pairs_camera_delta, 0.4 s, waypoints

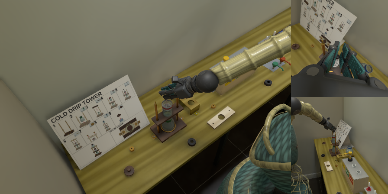R 93 -18 1068, -63 18 76, 43 -73 53, 12. Camera 1885, -10 -63 -77

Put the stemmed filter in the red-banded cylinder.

position x=+5 y=+28 z=+33 rotation rx=+0.0 ry=+0.1 rz=+0.0 grip=-4
